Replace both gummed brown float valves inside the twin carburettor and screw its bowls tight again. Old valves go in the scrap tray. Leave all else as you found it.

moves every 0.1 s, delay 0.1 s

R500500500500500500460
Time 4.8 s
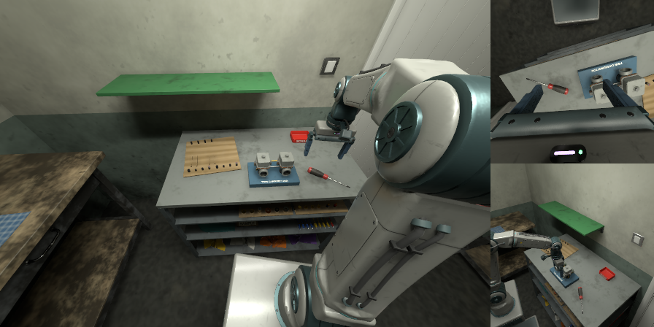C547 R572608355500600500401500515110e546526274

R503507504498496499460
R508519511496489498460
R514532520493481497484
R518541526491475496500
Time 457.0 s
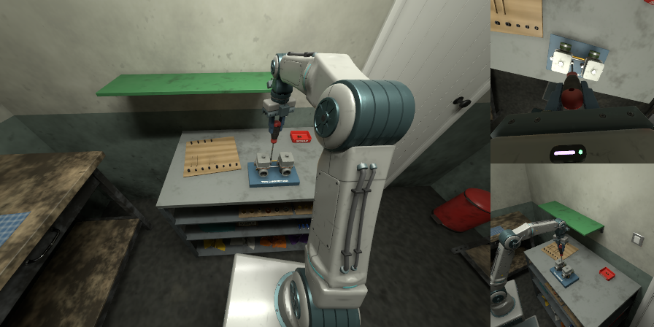C547 R532602386501600498593500537031e541535299

R501495500500490500500
R502495500500479500500
R504496500500465501500
R504498500500453501500
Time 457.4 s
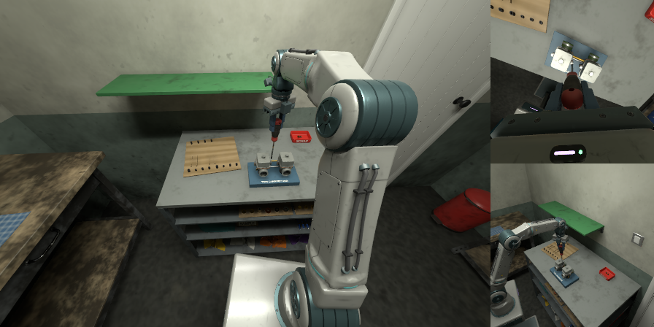C547 R532599386501600499583500556031e541535299

R505499500500448501500
R505499501500447501500
R505499501500447501500e512501500
R506499499501447501500e512501500
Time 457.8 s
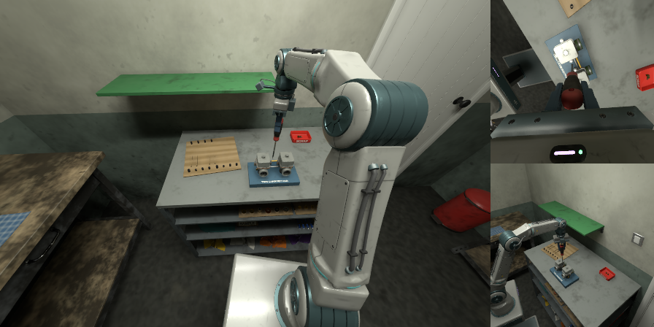C547 R534599386500600499521501598031e545535299

R506499499501446501500e510500499
R503498500500446500500e509501501
R504499501500447500500
R504499501500447500500
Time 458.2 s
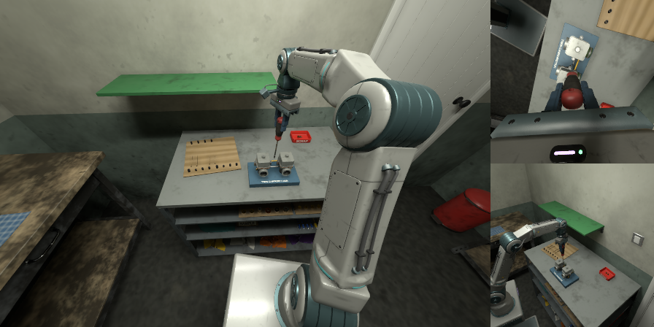C547 R536599386500600499437501578031e550535299

R506498499501446501500
R505499499501446501500
R504499499501447500500
R504499500501447500500
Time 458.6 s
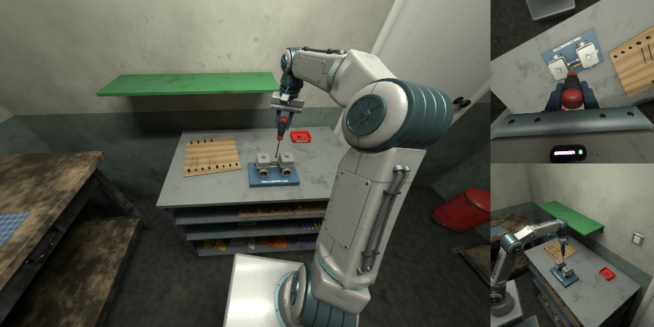C547 R538598386499600500402499520031e553536299

R503499501500446500500e513504502
R504500501500446500500
R504500500501447500500
R503500499501450500500
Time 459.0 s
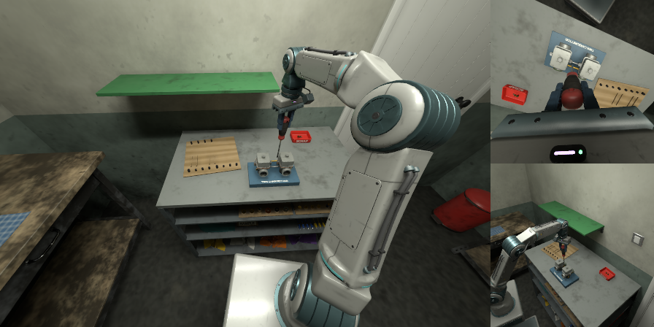C547 R540598386499600500423499437031e559537300

R503504499501462500500
R503508500500476500500
R502506500500488500500
hold
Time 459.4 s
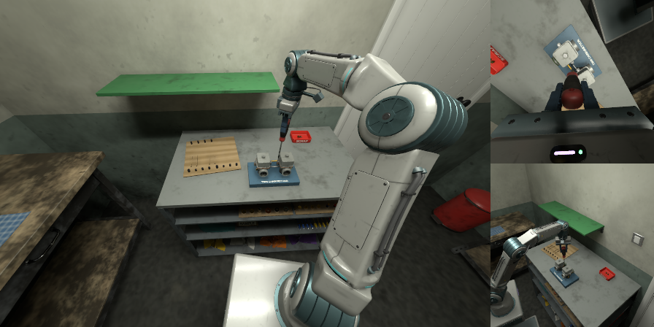C547 R541600386499600500453499412031e561538300

hold
R500501500
R500503500
R500504499
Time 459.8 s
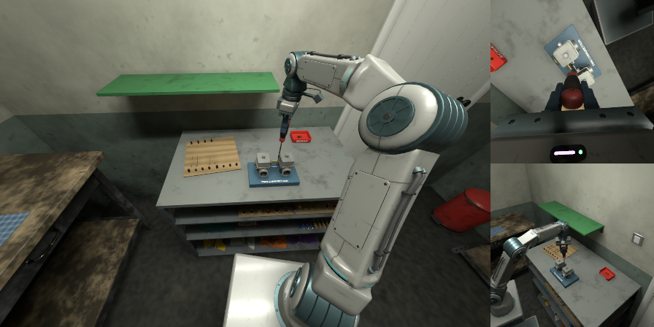C547 R541601386499600500454499411031e562538300

R501503499
R502501499
R503501499
R504501498
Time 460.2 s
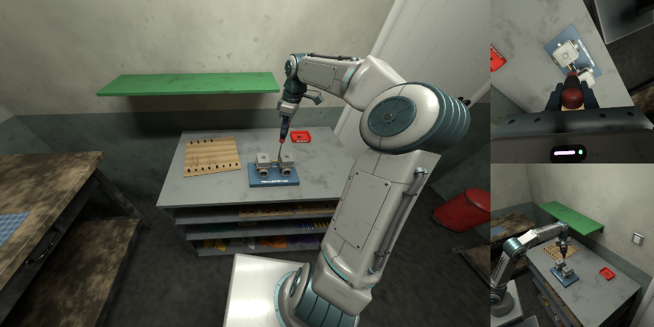C547 R541602386498600501454499411031e562538300

R504501498
R504501498
R503501499
R504501498
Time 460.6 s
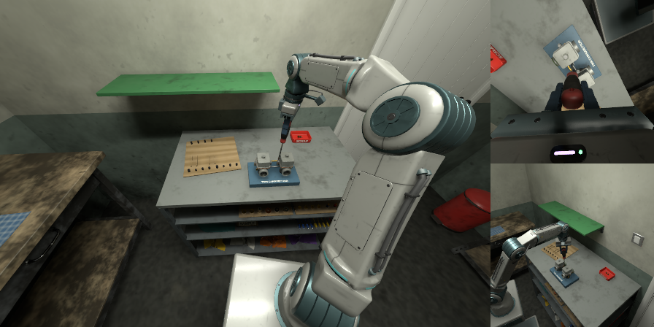C547 R542602385497600501454499411031e563537299

R504501498
R500502500
R497503502
R496503502
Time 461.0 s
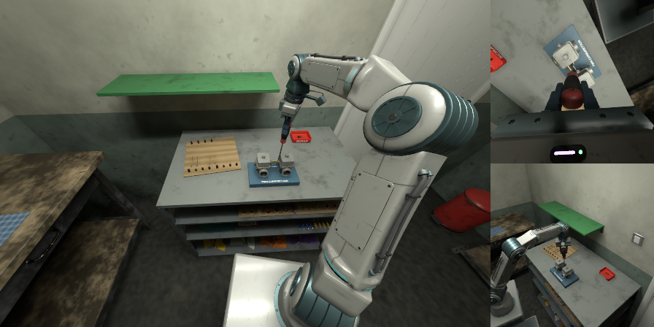C547 R542602386498600501454499411031e562537299

hold
hold
hold
R500501500500524500500
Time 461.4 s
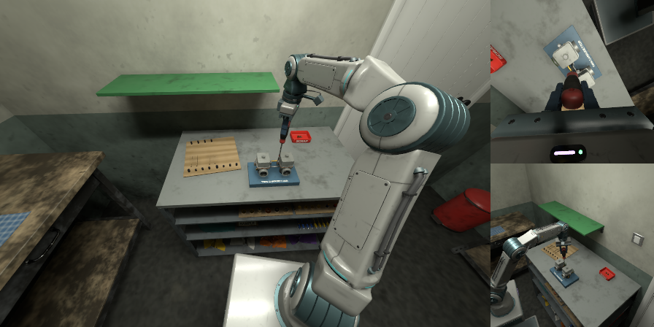C547 R542602386499600500454500411031e562538300

R500501500500549500500e492496496
R500501499500560500500
R499501500500560500500
R498501500500560499500
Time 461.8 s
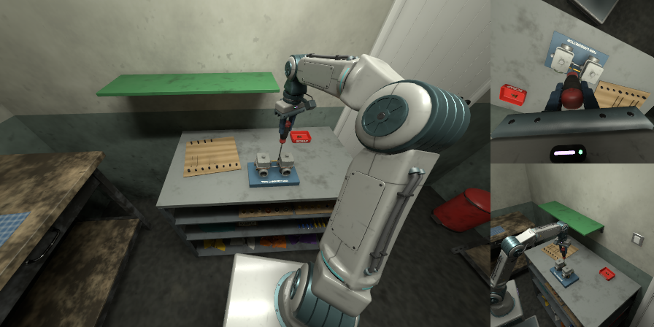C547 R542602385499600501408499460031e559536299

R498501500500561499500
R499501501500561500500
R499501501500560500500
R499501501500560500500
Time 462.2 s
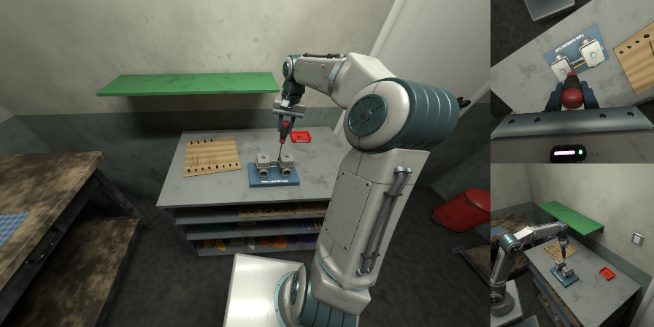C547 R541602386501600501411500546031e553535298

R499501500501561500500e494500500
R500501502500561500500
R500501502500560500500
R500501502500560500500
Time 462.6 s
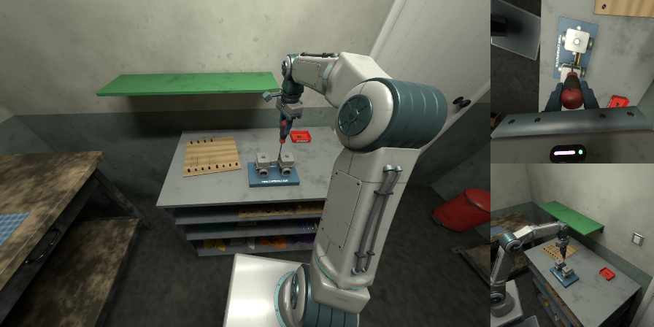C547 R541602386501600499480501598031e550535299

R501501500501561500500
R501501500501561500500
R501501501500560500500
R499501501500560499500
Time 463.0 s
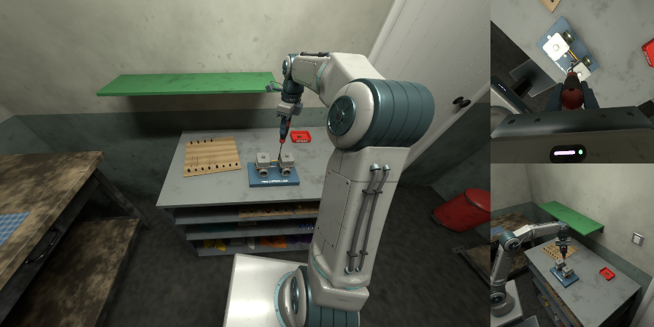C547 R541602386501600499564500577031e546535299

R501501501500556500500
R501497501500531500500
R500493501500501500500
R498493501500472499500
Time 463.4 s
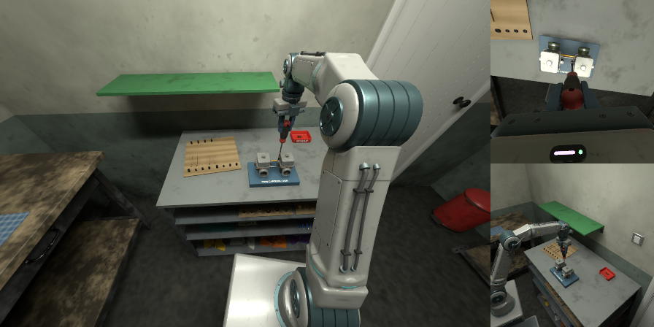C547 R541601386500600498596500528031e543535299

R499496499500453500500
R500500499500445500500e510499498
R500500499500444500500
R500499498500443500500
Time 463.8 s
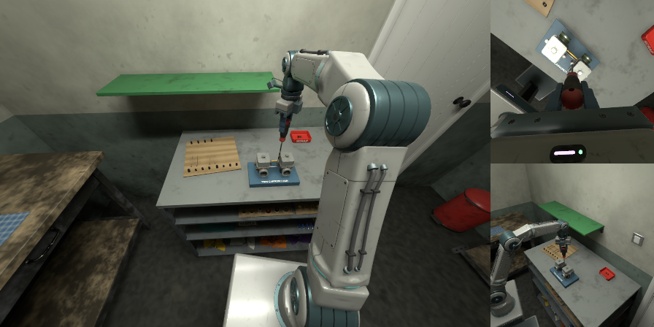C547 R541600386502600499557500582031e545535299

R500499499500443501500
R499500499500444500500
R500500499500444500500
R500500499500443500500
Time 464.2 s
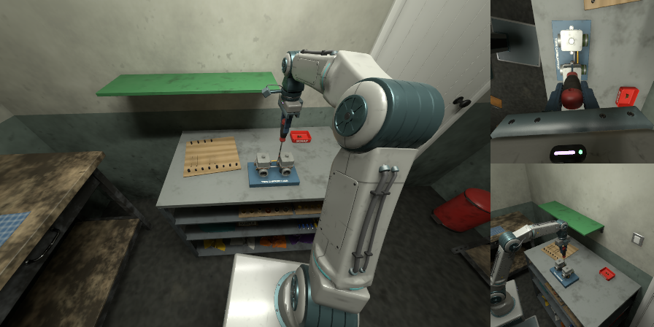C547 R541600386502600500468500595031e549534298

R501500499500443500500
R501500499500443500500e512501500
R501499499500443500500
R502499499500443500500
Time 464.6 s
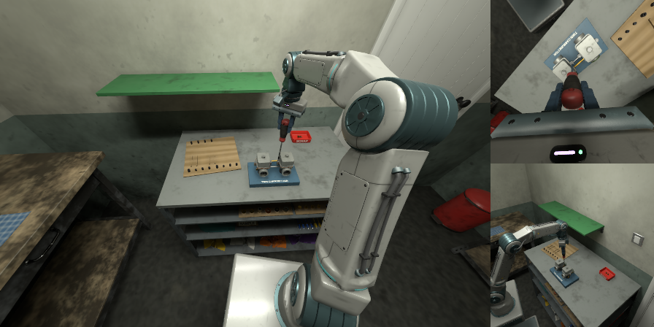C547 R541600385500600501408500539031e553535297

R501500500500443500500
R501500501500443500500
R502500501500443500500
R501499501500444500500
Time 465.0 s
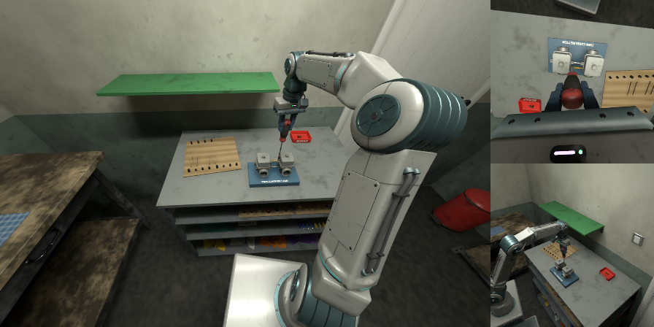C547 R541600386499600501405500467031e556535298

R499499501500444499500e514505505
R499500501500443499500
R501500500500443500500
R501500501500443501500
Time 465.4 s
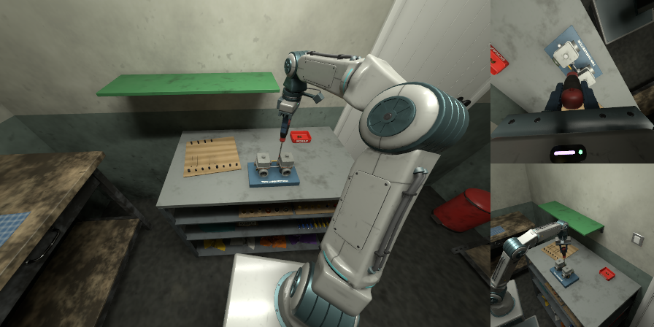C547 R541600386499600500471500404031e563538300

R500500501500443500500
R500500501500443500500
R499500501500443500500e516511508
R499499501500444500500
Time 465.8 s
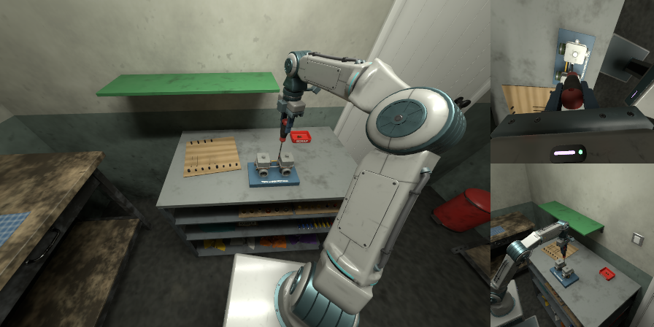C547 R541600386499600499542500409031e567540302

R499500501500444500500
R499500500500443500500
R499500500500443500500
R499500500500443500500
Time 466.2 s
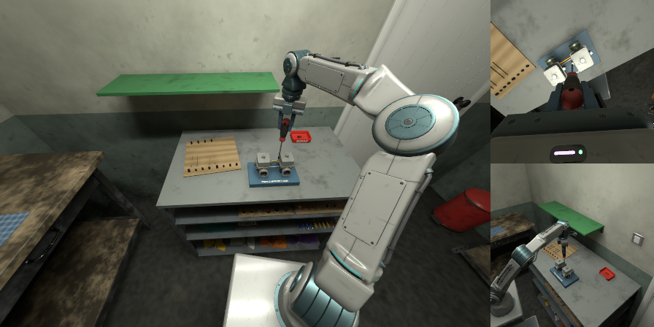C547 R541600387500600498598500481031e575546306

R500500500500447501500
R499502499500467500500e511510507
R500503500500488500500
R500504500
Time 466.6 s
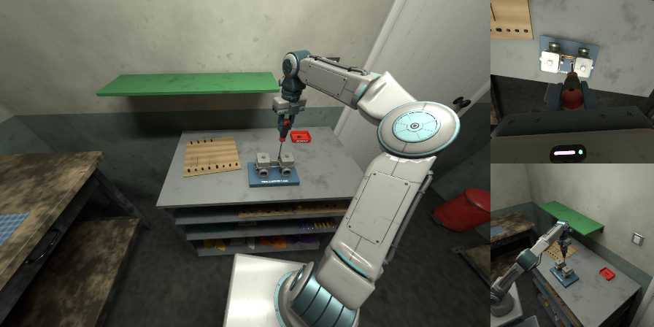C547 R540601387501600499595500531031e579550309

R500503500
R501502498500500500500
R501501497
R501501496
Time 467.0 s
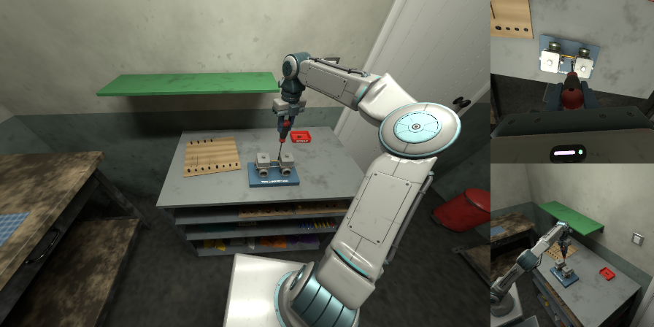C547 R541602386500600499595500531031e580550308

R501501496
R502501496
R502501496
R502501496
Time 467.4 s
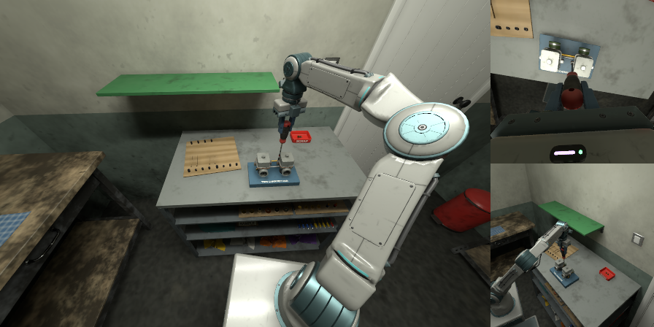C547 R541602385500600500595500532031e580549306

hold
R500502500
R499503504
R499503504
